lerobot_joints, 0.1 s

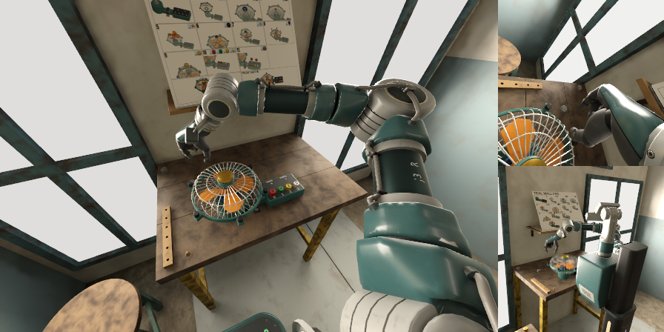R joints 108 42 -97 107 89 -56 16, 497 -23 186, 13 -6 -99, 63 77 4, 25, tips 15 19 124, 15 75 126, 6 44 74, -10 40 66, -22 39 60. Torso joints 557. Base. Head -21 43. Camera 70 -32 494, 71 -26 -66, -36 -93 -2
{"j1.pos": 108.3, "j2.pos": 42.4, "j3.pos": -96.8, "j4.pos": 107.4, "j5.pos": 88.6, "j6.pos": -56.4, "j7.pos": 16.4, "grip.pos": 27, "thumb_x.pos": 14.6, "thumb_y.pos": 18.7, "thumb_z.pos": 124.2, "index_x.pos": 15.3, "index_y.pos": 74.7, "index_z.pos": 125.5, "middle_x.pos": 6.1, "middle_y.pos": 43.7, "middle_z.pos": 74.2, "ring_x.pos": -9.9, "ring_y.pos": 40.4, "ring_z.pos": 65.9, "little_x.pos": -21.6, "little_y.pos": 38.7, "little_z.pos": 59.8, "t1.pos": 557.4, "forward.pos": 0.0, "left.pos": 0.0, "turn_left.pos": 0.0, "pan.pos": -20.8, "tilt.pos": 43.5}

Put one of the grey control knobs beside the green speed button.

{"j1.pos": 103.3, "j2.pos": 35.1, "j3.pos": -97.6, "j4.pos": 99.7, "j5.pos": 86.1, "j6.pos": -52.8, "j7.pos": 16.9, "grip.pos": 27, "thumb_x.pos": 14.7, "thumb_y.pos": 18.6, "thumb_z.pos": 124.2, "index_x.pos": 15.1, "index_y.pos": 74.7, "index_z.pos": 125.2, "middle_x.pos": 5.8, "middle_y.pos": 43.1, "middle_z.pos": 73.5, "ring_x.pos": -10.0, "ring_y.pos": 40.3, "ring_z.pos": 66.0, "little_x.pos": -20.6, "little_y.pos": 38.9, "little_z.pos": 59.8, "t1.pos": 557.5, "forward.pos": 0.0, "left.pos": 0.0, "turn_left.pos": 0.0, "pan.pos": -20.8, "tilt.pos": 43.5}
